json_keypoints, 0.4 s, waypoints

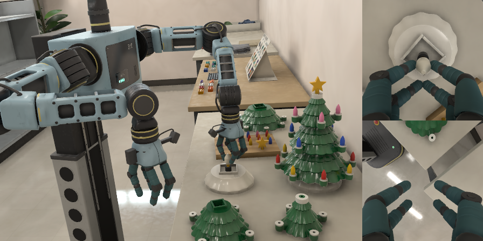R 343 -367 970, 0 0 -100, 87 -50 0, 36, tips 19 -26 131, 19 26 131, -19 26 131, -19 -26 131. L 432 88 849, 0 0 -100, -80 59 0, 19, tips 18 18 130, 19 -17 130, -19 -7 128, -19 7 128. Base. Camera 687 -1044 1406, -33 88 -33, 94 32 -9
{"right": {"points": [343.5, -366.4, 1090.1, 318.8, -352.5, 970.2, 367.5, -380.6, 970.1], "thumb": [18.6, -26.1, 131.2], "index": [18.6, 26.2, 131.3], "middle": [-18.6, 26.3, 131.3], "ring": [-18.6, -26.4, 131.3]}, "left": {"points": [432.7, 87.7, 969.1, 416.5, 99.2, 849.2, 447.8, 76.1, 849.1], "thumb": [18.5, 18.2, 130.3], "index": [18.6, -16.8, 130.5], "middle": [-18.6, -6.9, 127.6], "ring": [-18.6, 7.5, 127.5]}, "base": [0.0, 0.0, 0.000]}

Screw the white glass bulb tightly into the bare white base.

{"right": {"points": [343.8, -367.0, 1089.5, 319.1, -353.1, 969.5, 367.8, -381.2, 969.4], "thumb": [18.6, -26.8, 130.8], "index": [18.6, 27.1, 131.6], "middle": [-18.6, 27.1, 131.6], "ring": [-18.6, -26.3, 131.1]}, "left": {"points": [423.9, 90.5, 968.7, 398.2, 93.8, 848.8, 449.2, 86.7, 848.7], "thumb": [18.5, 24.8, 130.3], "index": [18.6, -23.3, 130.5], "middle": [-18.6, -21.3, 130.7], "ring": [-18.6, 21.4, 130.6]}, "base": [0.4, -0.2, -0.001]}
